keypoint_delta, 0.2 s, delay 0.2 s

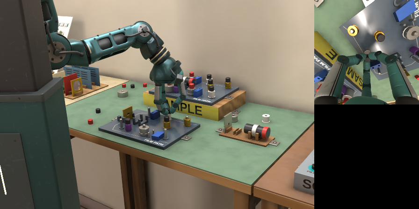R 9 433 1126, 1 100 1, -99 1 14, 8, tips 0 -10 151, 12 7 151, -12 7 151. Base. Camera 480, -2 35 94, 100 6 0

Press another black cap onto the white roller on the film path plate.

R501499501506500497488499499t500522486i470482477m530483478 B500500500
